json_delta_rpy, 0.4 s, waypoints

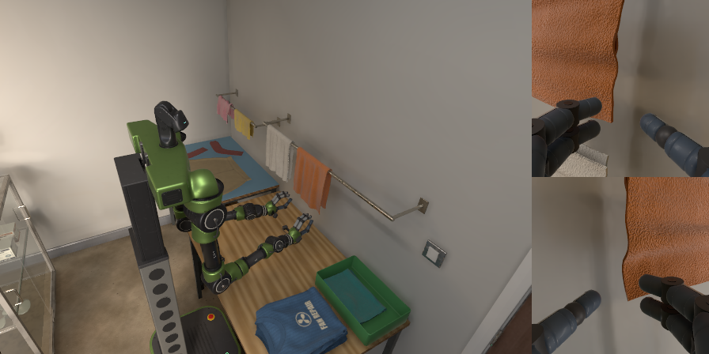R 664 -102 281, 87 15 47, -48 0 88, 34, tips 0 -26 146, 12 25 147, -12 25 147. L 662 105 288, 87 -16 48, 48 0 -88, 34, tips 0 26 145, 12 -25 146, -12 -25 147. Base. Camera -167 -1091 1349, 42 73 -54, 88 -48 3

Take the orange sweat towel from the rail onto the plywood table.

{"right": {"position": {"x": 44.1, "y": -1.0, "z": 34.1}, "rotation": {"roll": 0.0, "pitch": -7.0, "yaw": 0.3}, "thumb": {"thumb_x": 0.0, "thumb_y": -0.5, "thumb_z": -0.1}, "index": {"index_x": 0.0, "index_y": 0.1, "index_z": -0.1}, "middle": {"middle_x": 0.0, "middle_y": 0.1, "middle_z": -0.1}}, "left": {"position": {"x": 35.5, "y": -0.6, "z": 35.5}, "rotation": {"roll": -0.1, "pitch": -7.1, "yaw": 0.0}, "index": {"index_x": 0.0, "index_y": -0.6, "index_z": -0.1}, "middle": {"middle_x": 0.0, "middle_y": -0.1, "middle_z": -0.1}}, "base": {"forward": -0.1, "left": 0.0, "turn_left": 0.0}}
